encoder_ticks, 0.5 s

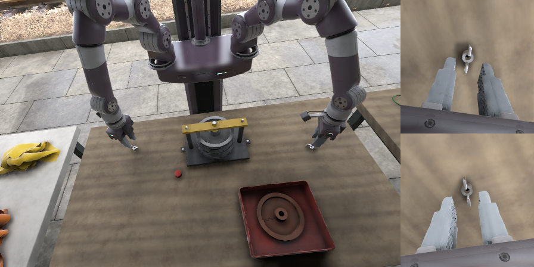R joints 28 28 27 105 0 20 -94, 373 -355 63, 0 0 -100, -91 41 0, 30. L joints 26 48 10 84 0 37 39, 475 392 62, 0 -1 -100, -91 42 0, 30. Torso joints 752. Base. Camera 855 -45 716, -59 -1 -81, 9 99 -8
2369,2370,2350,3238,2052,2280,976,30,2347,2600,2167,3008,2053,2469,2489,30,752,0,0,2048

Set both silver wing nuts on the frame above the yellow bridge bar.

2369,2428,2374,3207,2054,2228,975,30,2348,2647,2183,2985,2054,2428,2498,30,752,0,0,2048
